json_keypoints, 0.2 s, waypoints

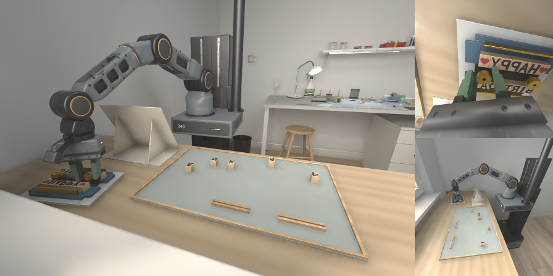R 650 -104 47, 1 0 -100, 51 -86 1, 32. Base. Camera 996 362 312, -89 -31 -33, -32 95 -1
{"arm": {"points": [649.3, -104.0, 166.8, 636.7, -81.9, 46.7, 663.6, -126.7, 47.0]}, "base": [0.0, 0.0, 0.000]}

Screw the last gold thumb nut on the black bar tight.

{"arm": {"points": [649.2, -104.8, 167.0, 627.6, -91.3, 46.9, 672.5, -117.9, 47.2]}}
